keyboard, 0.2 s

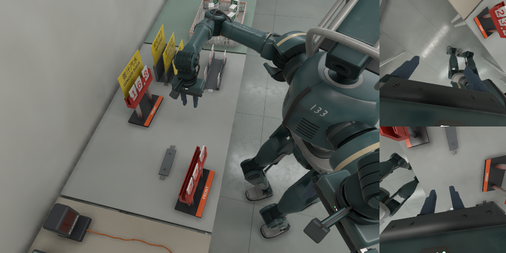R -48 744 631, 1 100 1, -95 0 31, 33. L 225 514 121, 0 100 0, -26 0 97, 110. Base. Camera 1822, -6 82 57, 100 7 0

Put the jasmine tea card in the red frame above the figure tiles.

R> a14 w44
